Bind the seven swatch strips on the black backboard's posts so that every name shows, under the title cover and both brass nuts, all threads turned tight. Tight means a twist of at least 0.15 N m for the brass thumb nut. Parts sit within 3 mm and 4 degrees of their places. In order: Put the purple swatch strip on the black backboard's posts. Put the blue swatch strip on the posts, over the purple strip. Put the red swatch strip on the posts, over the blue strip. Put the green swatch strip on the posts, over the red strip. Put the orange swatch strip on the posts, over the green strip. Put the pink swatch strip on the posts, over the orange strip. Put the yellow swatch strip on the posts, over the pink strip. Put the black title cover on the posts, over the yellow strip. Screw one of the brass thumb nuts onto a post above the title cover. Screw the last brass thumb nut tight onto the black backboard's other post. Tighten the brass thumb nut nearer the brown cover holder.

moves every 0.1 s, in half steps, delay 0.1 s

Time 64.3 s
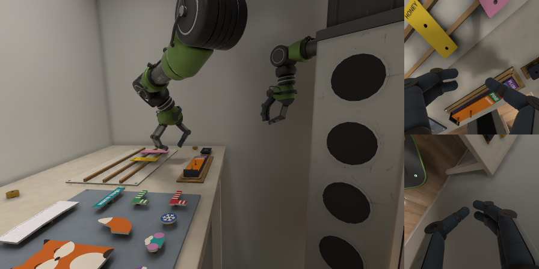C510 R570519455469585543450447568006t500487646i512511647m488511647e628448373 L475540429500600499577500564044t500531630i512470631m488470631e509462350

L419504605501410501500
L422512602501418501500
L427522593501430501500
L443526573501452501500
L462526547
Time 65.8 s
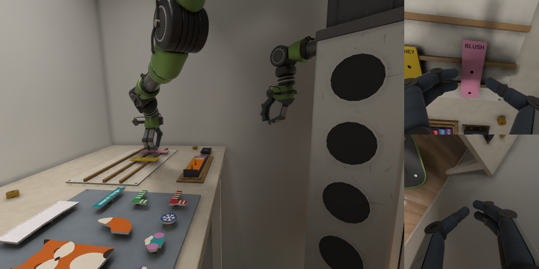C510 R570519455469585543450447568006t500487646i512511647m488511647e627448373 L454548457500600500516500599043t500531630i512470631m488470631e494458373

L500520497t500495500i500505500m500505500
L501514499t500495500i500505500m500505500
Lt500495500i500505500m500505500
Lt500495500i500505500m500505500
L501502499t500499499i500501499m500501499
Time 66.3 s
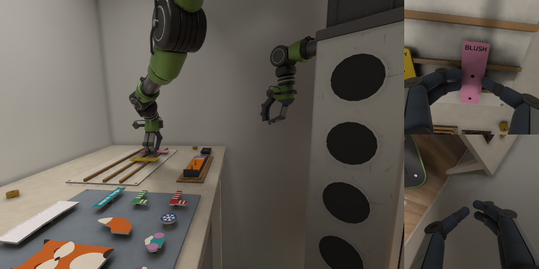C510 R570519455469585543450447568006t500487646i512511647m488511647e627448373 L453551457500600500516500599030t500524630i512477631m488477631e493457375

Lt500498498i500502498m500502498
Lm500501499
L501500499t500497499i500503499m500503499
L501494499t500496499
L503478497i500504499m500504499
L504458496500502500500t500495498
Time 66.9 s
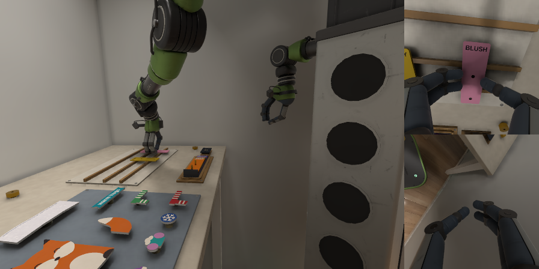C510 R570519455469585543450447568006t500487646i512511647m488511647e627448373 L453551457500600500516500599027t500522628i512478630m488478630e493457375

L511442485500510500500
L521436471500522500500t500493498i500505499m500505499
L543452442500544500500
L565470415500566500500
L579486396500582500500
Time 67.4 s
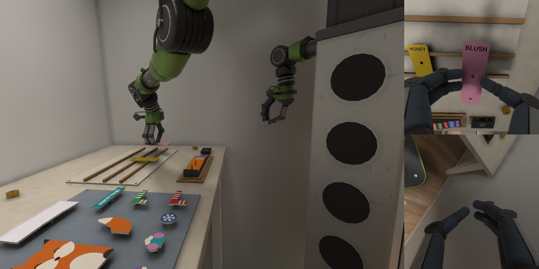C510 R570519455469585543450447568006t500487646i512511647m488511647e628448373 L456541453500600500526500597027t500522629i512478631m488478631e497460368

L588494388500590500500
L590498385500592500500
L594500383499594499500
L594500383500594497500
L594500383500594497500
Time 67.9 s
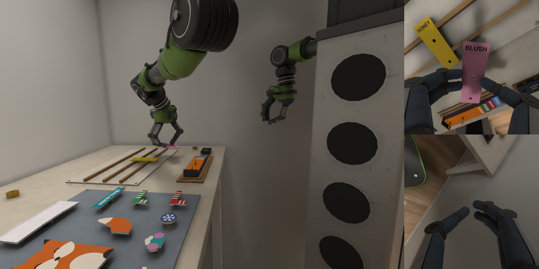C510 R570519455469585543450447568006t500487646i512511647m488511647e627448373 L473539432499600500576501565027t500522629i512478631m488478631e508462352

L593500382499594499500
L590500385499592499500
L581502395499584499500
L569504411499572499500
L548514436499550499500
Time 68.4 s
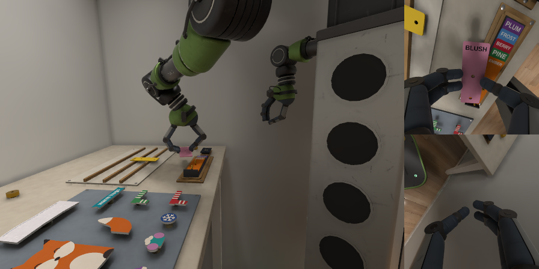C510 R571519455468585543450447568006t500487646i512511647m488511647e627448373 L491540409499600501600501508027t500522629i512478631m488478631e517461337

L530522462499530499500
L513520482
hold
hold
hold
